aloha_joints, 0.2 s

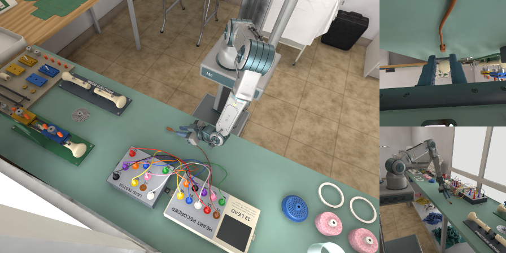R joints -26 60 -10 109 -61 54 -17, 501 -48 42, 4 -84 -54, 100 4 0, 22. Torso joints 563. Base. Camera 951 207 958, -46 -22 -86, -49 87 5
[-0.457, 1.040, -0.174, 1.903, -1.060, 0.948, -0.298, 0.20, 0.563, 0.000, 0.000, 0.000]

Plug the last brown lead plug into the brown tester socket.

[-0.438, 1.048, -0.194, 1.912, -1.089, 0.918, -0.290, 0.23, 0.563, 0.000, 0.000, 0.000]
